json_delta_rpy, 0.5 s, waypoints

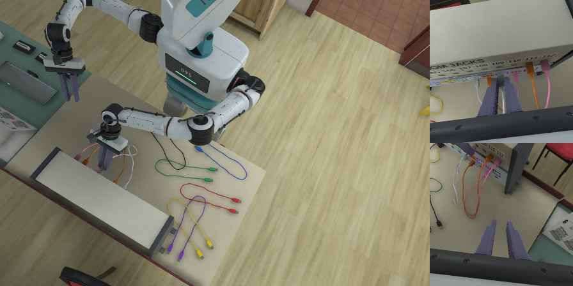R 445 -343 1029, 42 27 -87, 55 -84 0, 24. L 582 -78 975, 49 3 -87, 7 -100 0, 14. Base. Camera 710 347 2099, -38 -10 -92, -54 83 13

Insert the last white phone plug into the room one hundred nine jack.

{"right": {"position": {"x": 0.2, "y": 0.0, "z": -0.3}}, "left": {"position": {"x": 18.0, "y": 1.5, "z": -0.2}, "rotation": {"roll": -0.1, "pitch": 0.0, "yaw": -0.1}, "grip": 0.00}, "base": {"forward": 0.1, "left": 0.0, "turn_left": 0.0}}
